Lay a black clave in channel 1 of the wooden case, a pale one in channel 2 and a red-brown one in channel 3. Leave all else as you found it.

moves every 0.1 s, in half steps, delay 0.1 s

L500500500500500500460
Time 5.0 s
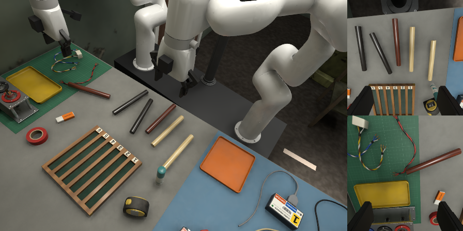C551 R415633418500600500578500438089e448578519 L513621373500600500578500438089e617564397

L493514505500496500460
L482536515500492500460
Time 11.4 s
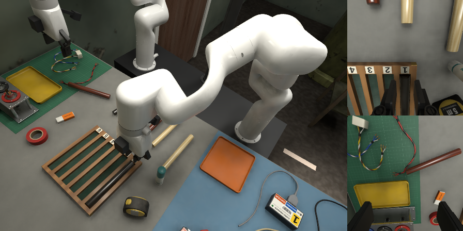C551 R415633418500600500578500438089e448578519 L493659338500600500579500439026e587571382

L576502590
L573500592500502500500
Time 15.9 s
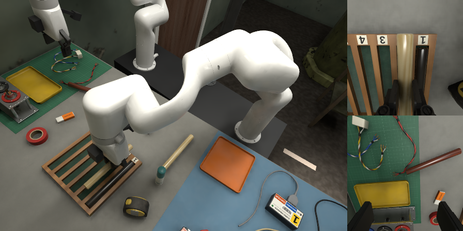C551 R414633418500600500578500438089e448578519 L472662324501600501579500439019e567588371

L486524488
L495510497
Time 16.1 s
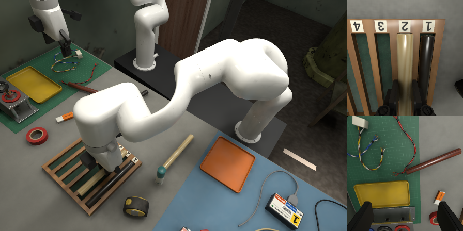C551 R415633418500600500578500438089e448578519 L470665322500600501579500439019e565590370

L500500500498500500500
hold
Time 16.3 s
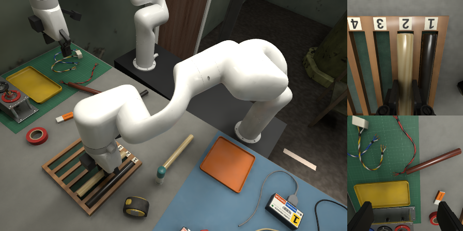C551 R414633418500600500578500438089e448578519 L470665322500600501579500439019e565590370

hold
L500508500
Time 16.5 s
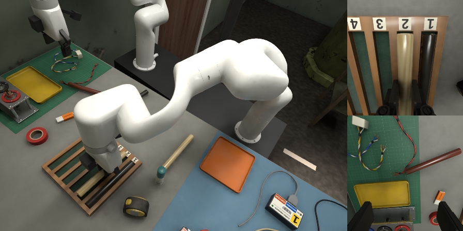C551 R415633418500600500578500438089e448578519 L470665322500600500579500439019e565590370

L500518500
L500522500
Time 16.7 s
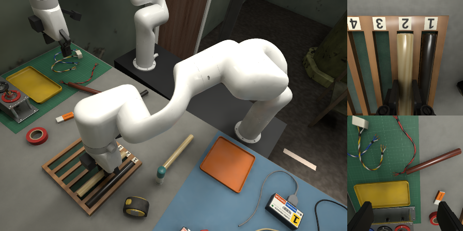C551 R415633418500600500578500438089e448578519 L470666322500600500579500439019e565590370

L500518500
L500512500
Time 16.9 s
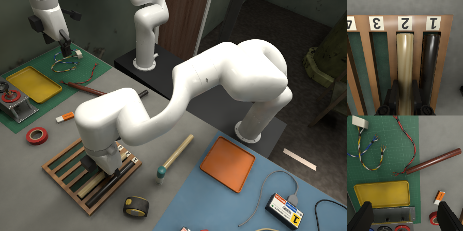C551 R415633418500600500578500438089e448578519 L470668322500600500579500439019e565591370

L500512500
hold
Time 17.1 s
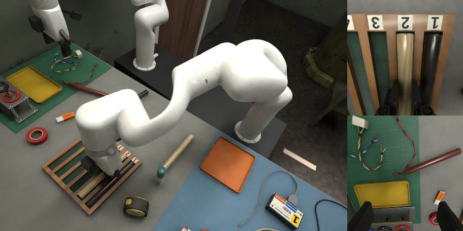C551 R415633418500600500578500438089e448578519 L470669322500600500579500439019e565591370

hold
hold
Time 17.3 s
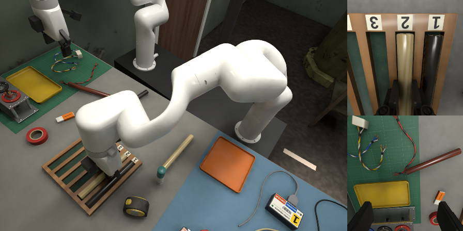C551 R415633418500600500578500438089e448578519 L470670322500600500579500439019e565591370

L500500500500500500512
hold
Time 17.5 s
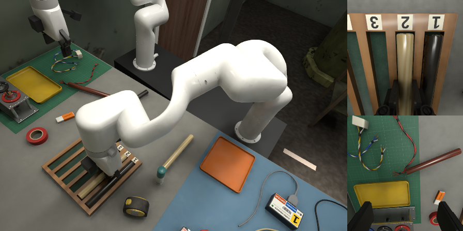C551 R415633418500600500578500438089e448578519 L470670322500600500579500439019e565591370

hold
hold
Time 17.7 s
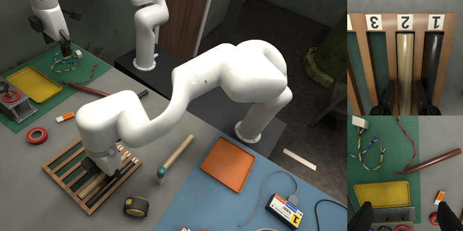C551 R415633418500600500578500438089e448578519 L470670322500600500579500439031e565591370

L500484502
L503456506
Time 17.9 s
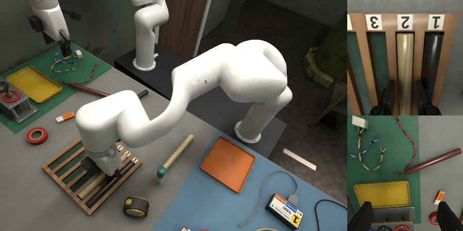C551 R415633418500600500578500438089e448578519 L470670322500600500579500439031e565591370

L516438524
L539448557
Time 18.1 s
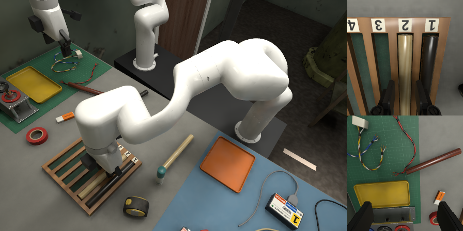C551 R414633418500600500578500438089e448578519 L471662324500600500579500439031e567588371

L558474586
L563490596500498500500
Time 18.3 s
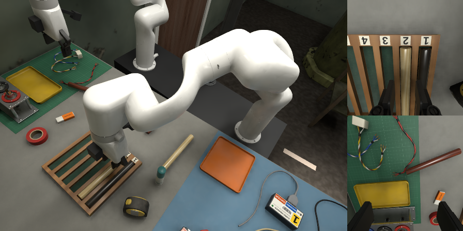C551 R415633418500600500578500438089e448578519 L477659333500600500579500439031e574580376

L567496593
L569504595
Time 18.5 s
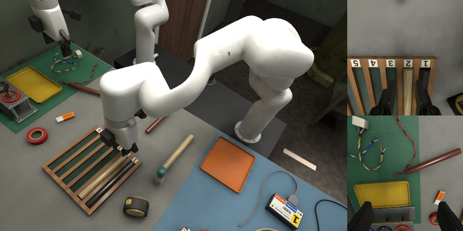C551 R415633418500600500578500438089e448578519 L484659342500600500580500440031e581574381

L567502597502498500500
L568502601
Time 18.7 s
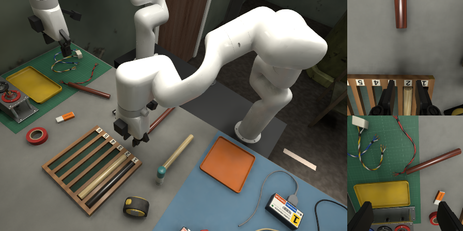C551 R415633418500600500578500438089e448578519 L491659352499600500580501440031e589570385

L567504597500498498500
L567504595
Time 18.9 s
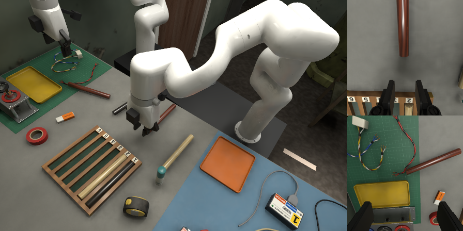C551 R415633418500600500578500438089e448578519 L497659362500600500581500441031e596567390

L567504597
L565500595500498500500
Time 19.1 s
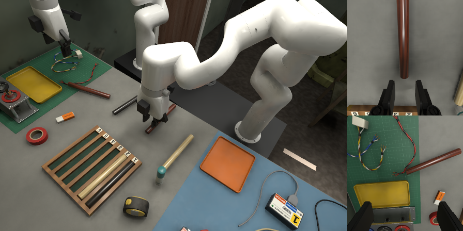C551 R415633418500600500578500438089e448578519 L504660372500600500581500441031e604565394

L559502584
L546502566
